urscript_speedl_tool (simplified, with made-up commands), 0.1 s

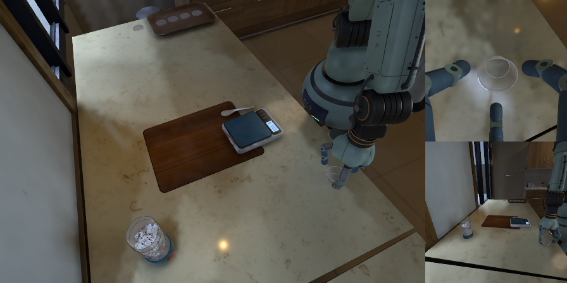R 306 612 341, 0 100 0, 60 0 -80, 70, tips 0 -43 147, 37 21 146, -37 21 146. Camera 659, -6 79 60, 100 8 0

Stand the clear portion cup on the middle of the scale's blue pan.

speedl(in_tool([0.003, 0.003, 0.070, 0.00, 0.00, 0.00]), a=5)
rq_move(145)
set_thumb([0.000, 0.020, 0.000])
set_index([-0.015, -0.005, 0.000])
set_middle([0.015, -0.010, 0.000])
